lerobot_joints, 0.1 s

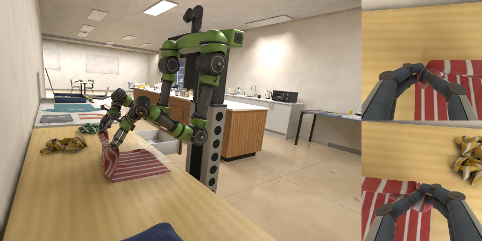R joints 2 0 124 40 -97 83, 538 -162 978, 54 -1 -84, 12 -99 8, 0, tips 0 -5 141, 12 5 143, -12 8 144. L joints -4 2 121 38 -94 86, 552 124 978, 54 0 -84, -13 -99 -9, 0, tips 0 3 141, 12 -5 144, -12 -7 145. Torso joints 647. Base. Camera 784 1032 1309, -54 -81 -21, -84 54 7
{"right_j1.pos": 1.7, "right_j2.pos": 0.0, "right_j3.pos": 123.8, "right_j4.pos": 40.2, "right_j5.pos": -97.0, "right_j6.pos": 83.4, "right_grip.pos": 0, "right_thumb_x.pos": 0.0, "right_thumb_y.pos": -5.1, "right_thumb_z.pos": 140.9, "right_index_x.pos": 11.5, "right_index_y.pos": 5.3, "right_index_z.pos": 143.4, "right_middle_x.pos": -11.5, "right_middle_y.pos": 7.7, "right_middle_z.pos": 144.4, "left_j1.pos": -4.2, "left_j2.pos": 2.2, "left_j3.pos": 121.3, "left_j4.pos": 37.6, "left_j5.pos": -94.0, "left_j6.pos": 86.0, "left_grip.pos": 0, "left_thumb_x.pos": 0.0, "left_thumb_y.pos": 3.3, "left_thumb_z.pos": 141.3, "left_index_x.pos": 11.5, "left_index_y.pos": -4.7, "left_index_z.pos": 143.8, "left_middle_x.pos": -11.5, "left_middle_y.pos": -7.4, "left_middle_z.pos": 144.8, "t1.pos": 647.0, "forward.pos": 0.0, "left.pos": 0.0, "turn_left.pos": 0.0}

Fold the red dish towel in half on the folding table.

{"right_j1.pos": 1.7, "right_j2.pos": -8.1, "right_j3.pos": 133.6, "right_j4.pos": 40.1, "right_j5.pos": -98.7, "right_j6.pos": 79.5, "right_grip.pos": 0, "right_thumb_x.pos": 0.0, "right_thumb_y.pos": 10.8, "right_thumb_z.pos": 131.4, "right_index_x.pos": 11.5, "right_index_y.pos": -8.4, "right_index_z.pos": 136.4, "right_middle_x.pos": -11.5, "right_middle_y.pos": -8.4, "right_middle_z.pos": 136.3, "left_j1.pos": -4.8, "left_j2.pos": -6.0, "left_j3.pos": 131.2, "left_j4.pos": 37.0, "left_j5.pos": -95.3, "left_j6.pos": 82.2, "left_grip.pos": 0, "left_thumb_x.pos": 0.0, "left_thumb_y.pos": -12.7, "left_thumb_z.pos": 132.3, "left_index_x.pos": 11.5, "left_index_y.pos": 8.3, "left_index_z.pos": 137.8, "left_middle_x.pos": -11.5, "left_middle_y.pos": 8.6, "left_middle_z.pos": 137.8, "t1.pos": 647.0, "forward.pos": 0.0, "left.pos": -0.1, "turn_left.pos": 0.0}
